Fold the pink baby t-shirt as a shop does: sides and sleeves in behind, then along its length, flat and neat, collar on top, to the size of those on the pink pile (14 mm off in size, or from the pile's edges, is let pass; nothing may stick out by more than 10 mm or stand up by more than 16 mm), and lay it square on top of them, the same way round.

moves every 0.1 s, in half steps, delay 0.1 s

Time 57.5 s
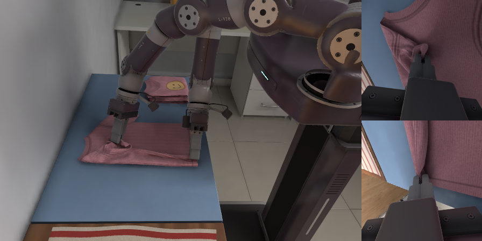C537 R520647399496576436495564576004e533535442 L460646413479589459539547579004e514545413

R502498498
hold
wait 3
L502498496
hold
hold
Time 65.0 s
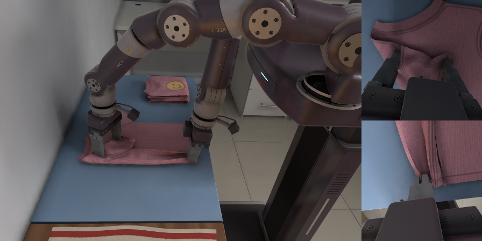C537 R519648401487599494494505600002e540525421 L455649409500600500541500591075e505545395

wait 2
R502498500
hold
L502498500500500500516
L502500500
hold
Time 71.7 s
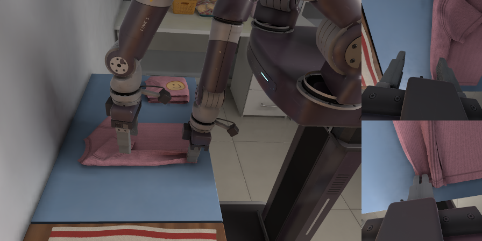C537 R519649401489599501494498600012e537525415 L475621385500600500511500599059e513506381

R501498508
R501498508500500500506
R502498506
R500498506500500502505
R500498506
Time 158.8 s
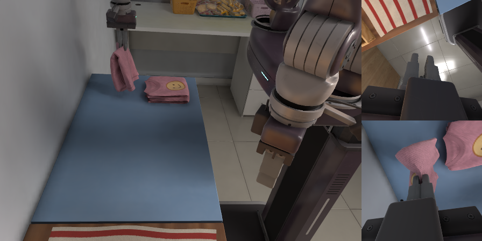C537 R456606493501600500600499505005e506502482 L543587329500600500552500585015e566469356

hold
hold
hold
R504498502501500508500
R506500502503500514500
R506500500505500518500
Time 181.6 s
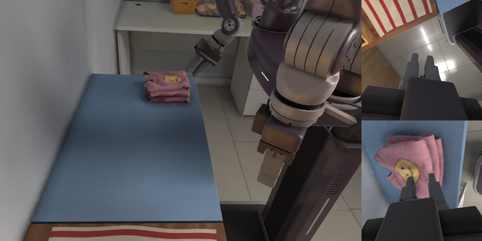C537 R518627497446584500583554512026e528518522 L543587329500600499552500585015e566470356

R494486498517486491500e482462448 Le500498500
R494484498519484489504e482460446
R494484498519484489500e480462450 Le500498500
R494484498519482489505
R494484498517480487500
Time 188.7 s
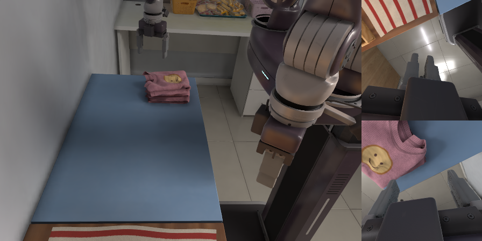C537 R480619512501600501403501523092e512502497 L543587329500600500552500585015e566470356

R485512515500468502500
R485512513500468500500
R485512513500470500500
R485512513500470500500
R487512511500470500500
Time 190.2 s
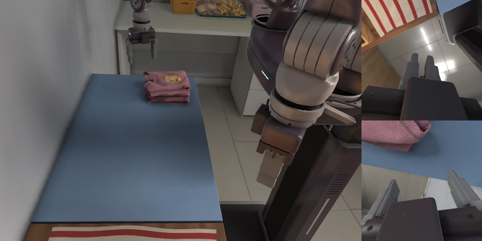C537 R469629521501600500412501452092e507517502 L543587329500600500552500585015e566470356

R496506506502488500500
R498502504500492502500
hold
hold
hold
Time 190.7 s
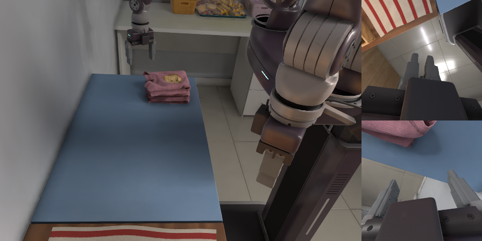C537 R468631522500600500416500445092e507519502 L543587329500600500552500585015e566470356

R502494496500506500500
R505490492500512500500
R507488490500516500500
R507488490500518500500
R507488489500520500500
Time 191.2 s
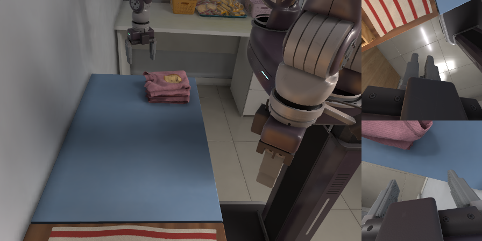C537 R469629521500600500412500453092e507517501 L543587329500600500552500585015e566470356

R507488489500522500500
R507486489500524500500
R509486487500526500496
R509484485500526500500
R509484485500528500500
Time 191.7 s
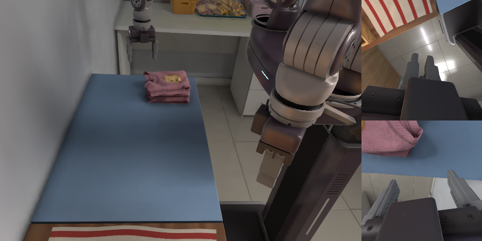C537 R470626518500600501404500473088e508512499 L543587329500600500552500585015e566470356

R511486485500530500500
R511488487500530500496
R511488485500530500500
R511488485500532500500
R511490483500532500500
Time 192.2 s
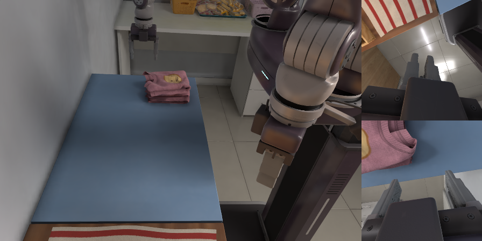C537 R473623514500600501400500499084e509508497 L543587329500600500552500585015e566470356

R511492483498534500496
R511494483498534500500
R511494483500534500500
R511496483500536500500
R513498483500538500497
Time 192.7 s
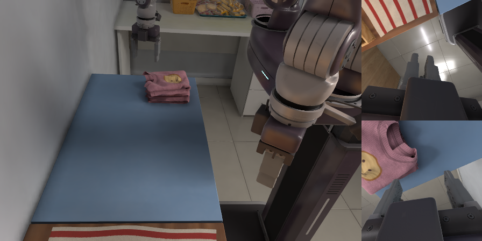C537 R475622510500600501405500530080e509505494 L543587329500600500552500585015e566470356

R513500483500538500500
R511498483500536500500
R511500483500536500500
R511500483500538500496
R511500485500538500500
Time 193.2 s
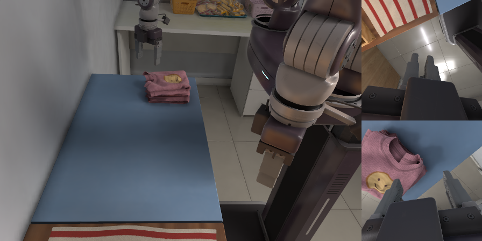C537 R478622506501600501420500560073e509504492 L543587329500600500552500585015e566470356

R513500485498536500500
R513502485498534500500
R511502485500534500497
R511502485500534500500
R511504485500532502500
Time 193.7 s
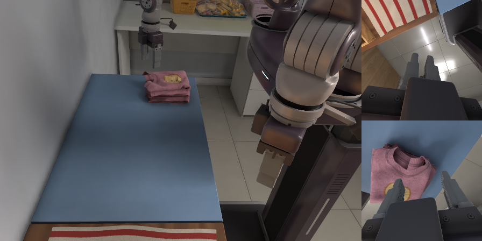C537 R480623502501600501444500583070e509503490 L543587329500600500552500585015e566470356

R511504487500530502500
R511504487500530500497
R511504487500530500500
R511504487500528500500
R509506489500526500500
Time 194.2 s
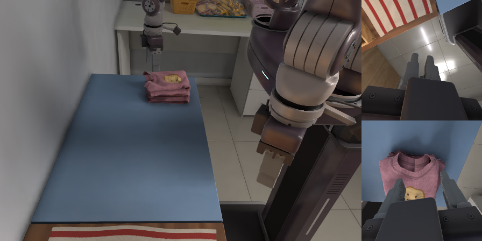C537 R483624498500600501469499595067e509503488 L543587329500600500552500585015e566470356

R509506491500524500500
R509506491500522500500
R509504491500520500497
R509504491500518500500
R507504492500516500500
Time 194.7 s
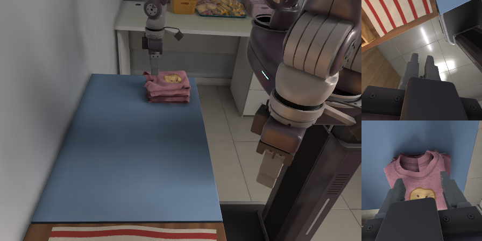C537 R484626496501600501489499599064e508504487 L543587329500600500552500585015e566470356

R504502496
hold
hold
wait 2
R504502500
R504508498
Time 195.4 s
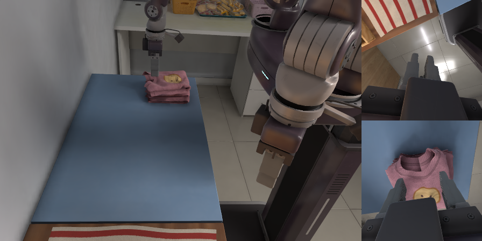C537 R485627495501600501494499600064e508504487 L543587329500600500552500585015e566470356

R502510498
R502512498
R502514498
R504516498
R502516500
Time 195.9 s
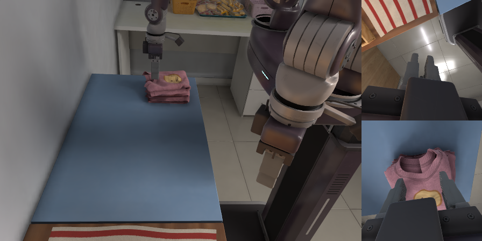C537 R485630494501600501494499600064e506508487 L543587329500600500552500585015e566470356

R502516500500500502504
R502516500
R504516500
R504514502
R502512502
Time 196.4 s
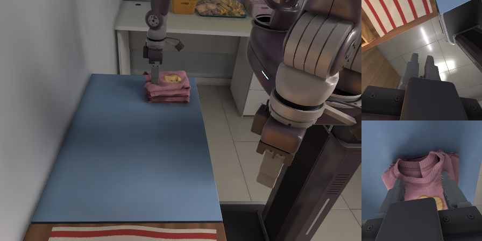C537 R485635494501600501494499600068e505511488 L543587329500600500552500585015e566470356

R500510502
R500508502500500500503
R502504502
R502500500500500500497
hold
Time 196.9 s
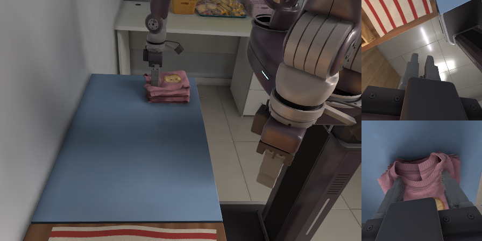C537 R485637495501600501494499600071e504513488 L543587329500600500552500585015e566470356

hold
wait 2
R502500500
R502500500500500500503
R502502500
hold
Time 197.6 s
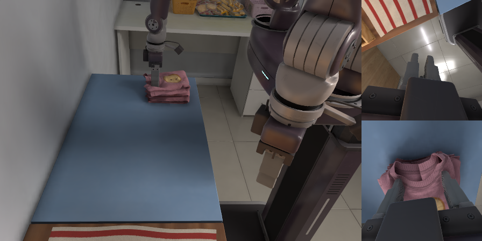C537 R485638495501600501494499600071e504514488 L543587329500600500552500585015e566470356

R502502500500500500497
R502502500
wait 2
R502500500
hold
R502502500500500502503
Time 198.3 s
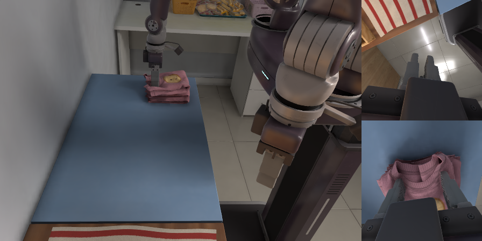C537 R485638495501600501494499600068e504514488 L543587329500600500552500585015e566470356

hold
hold
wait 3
R502502500
hold
hold
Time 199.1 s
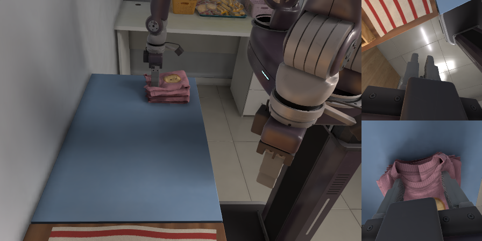C537 R485639495500600501494499600071e504515488 L543587329500600500552500585015e566470356

hold
R502500500500500500504
R502502502
R502502504
R502500504
R502500506498502500504
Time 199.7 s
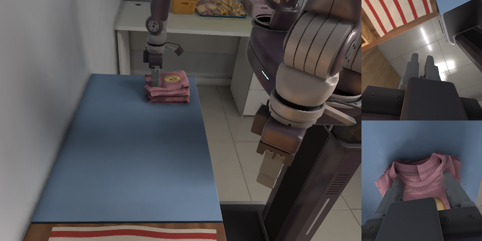C537 R485639495500600501494499600074e504515489 L543587329500600500552500585015e566470356

R502502506
R502502506500500500500
R502500506
R502500506500500500503
R502500506
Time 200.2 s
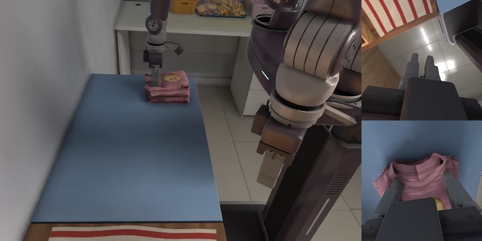C537 R485639497501600500494500600081e504515490 L543587329500600500552500585015e566470356

R501500508
hold
R502500506500500500504
R502500506
R502502506
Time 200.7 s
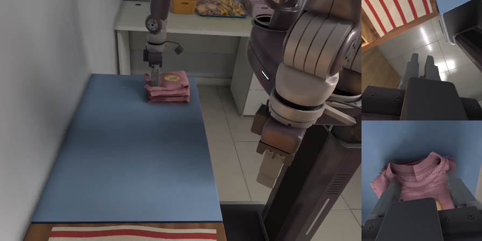C537 R485639498501600500494500600085e505515491 L543587329500600500552500585015e566470356

R502500506
hold
R502500504
hold
hold
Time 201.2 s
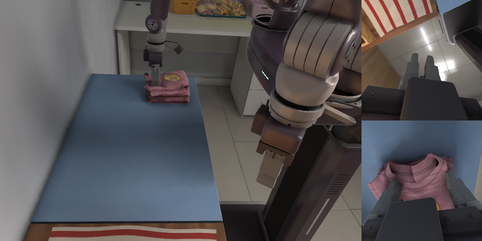C537 R485639499501600500494500600085e505516492 L543587329500600500552500585015e566470356

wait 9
R502490500
R502482500
R502476500
R502474500
R500470500
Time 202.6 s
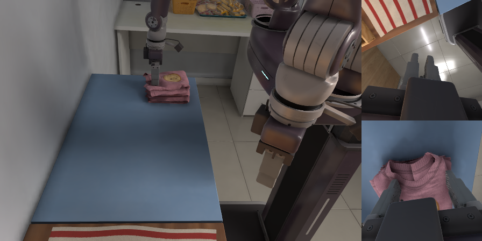C537 R485636499501600500494500600085e506512491 L543587329500600500552500585015e566470356

R502470498
R506470494
R509470493500500500503
R513470487
R520472479
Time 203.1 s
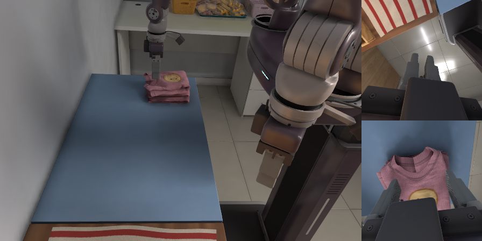C537 R486628498501600500494500600088e509505489 L543587329500600500552500585015e566470356

R524474476
R526474474500500502500
R528474472
R530474472500498500503
R530474474
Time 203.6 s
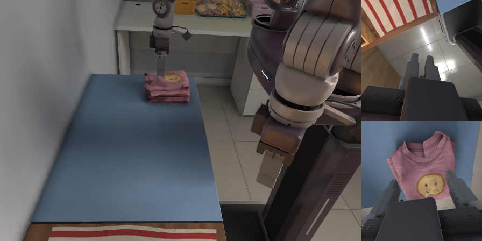C537 R492622491499600501494499600088e512497485 L543587329500600500552500585015e566470356

R528476476
R526476478
R524478480
R523480482
R525482484
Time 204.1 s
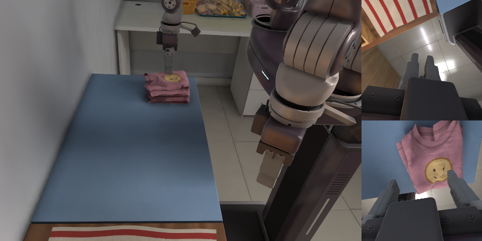C537 R499616486500600501494499600091e516491480 L543587329500600500552500585015e566470356

R523482486
R521484488
R519488487
R517490489
hold
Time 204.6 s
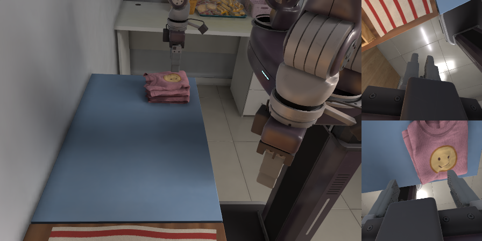C537 R504612482500600501493499600091e519487478 L543587329500600500552500585015e566470356

R504496498
hold
hold
R496502496500500500493
R493506489502500500485
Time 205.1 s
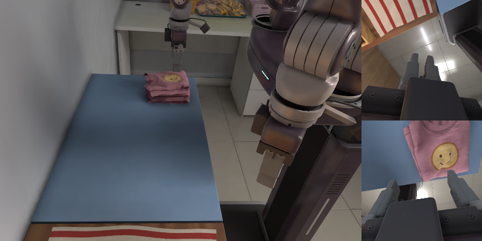C537 R504612481500600501494499600091e519487478 L543587329500600500552500585015e566470356

R489510483
R487514481502500502475
R486516479504500502500
R484516479504500500463
R484518479504500500500
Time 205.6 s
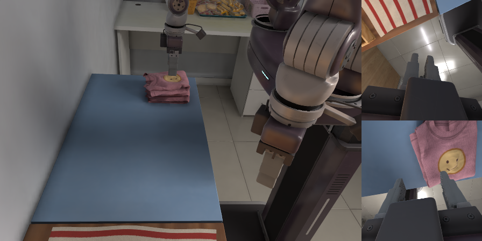C537 R500616476500600504494496600054e517491472 L543587329500600500552500585015e566470356

R484522479504500500487
R486524479504500500500
R485524481504500500487
R483526483504500502500
R483528483504500502487
